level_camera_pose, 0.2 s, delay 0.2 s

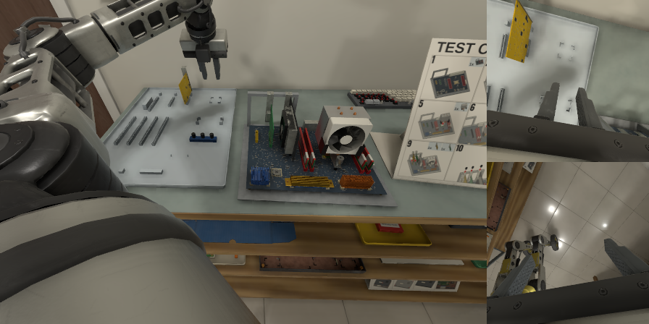R 515 101 -196, 0 100 0, 69 0 -72, 110. L -95 235 609, 2 93 37, 100 -1 -4, 28. Base. Head 46 45. Camera 373, 0 70 71, 100 0 0
R629525201500600500569500428110 L476559402502593537600499496028 B500500500 E500500

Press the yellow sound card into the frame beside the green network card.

L457561419502593538600500496028 E499500
